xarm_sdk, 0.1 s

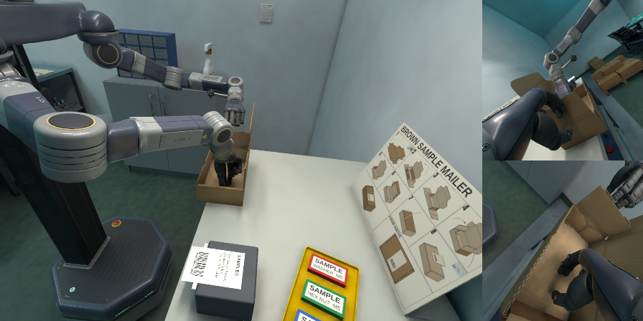R 555 -64 822, 11 -26 -96, 10 96 -25, 35, tips 15 21 124, 23 69 124, 6 73 125, -10 40 66, -21 39 59. L 540 134 903, 4 -55 -83, -6 83 -55, 27, tips 16 -27 123, 23 -72 125, 6 -66 124, -10 -40 65, -22 -39 59. Base. Camera 625 -649 1319, -3 83 -56, 99 8 6
right.set_servo_cartesian([554.6, -64.3, 821.7, -165.7, 7.5, 176.2])
right.set_gripper_position(306)
right.move_thumb(15.0, 21.2, 124.1)
right.move_index(23.2, 68.6, 123.5)
right.move_middle(6.3, 72.9, 125.0)
right.move_ring(-9.8, 40.2, 66.5)
right.move_little(-20.9, 39.1, 59.3)
left.set_servo_cartesian([539.8, 133.8, 903.4, -146.5, 0.0, -176.0])
left.set_gripper_position(243)
left.move_thumb(15.7, -26.8, 122.9)
left.move_index(23.0, -72.3, 124.9)
left.move_middle(6.0, -66.2, 123.6)
left.move_ring(-9.6, -39.9, 64.9)
left.move_little(-21.6, -39.2, 58.5)
base.move(0.0, 0.0, 0.0)

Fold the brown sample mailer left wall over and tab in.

right.set_servo_cartesian([554.0, -67.8, 803.9, -164.0, 7.5, 176.4])
right.set_gripper_position(452)
right.move_thumb(15.2, 21.5, 124.4)
right.move_index(25.5, 99.3, 125.0)
right.move_middle(6.3, 74.9, 126.2)
right.move_ring(-9.8, 40.2, 66.2)
right.move_little(-21.4, 39.5, 58.8)
left.set_servo_cartesian([542.2, 129.2, 906.9, -146.0, -0.4, -176.2])
left.set_gripper_position(201)
left.move_thumb(14.7, -20.8, 124.9)
left.move_index(24.0, -73.3, 125.9)
left.move_middle(6.0, -74.2, 125.6)
left.move_ring(-9.6, -39.9, 65.9)
left.move_little(-21.5, -39.1, 59.5)
